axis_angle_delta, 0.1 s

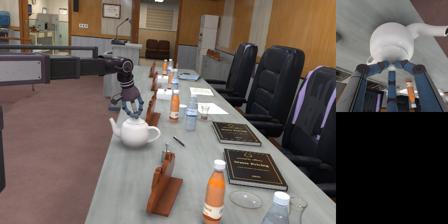R 517 -544 150, 24 -27 -93, 96 22 18, 16, tips 0 -16 146, 14 8 146, -14 8 147. Camera -800 -568 547, 96 -9 -27, -7 -99 9

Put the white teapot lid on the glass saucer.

position: 0.0 0.0 0.6; gripper: 0.1; thumb: 0.0 0.4 -0.2; index: -0.6 -0.3 -0.3; middle: 0.8 -0.4 -0.3
